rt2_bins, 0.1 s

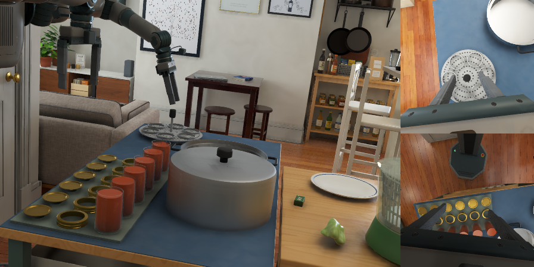R 438 55 291, 0 0 -100, 0 100 0, 128. L 426 667 162, 30 10 -95, 31 -95 0, 70. Base. Camera 1394 -1021 535, -43 87 -25, 88 46 10

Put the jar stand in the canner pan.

0 128 128 128 128 128 128 0 128 128 128 128 128 128 115 128 128 128
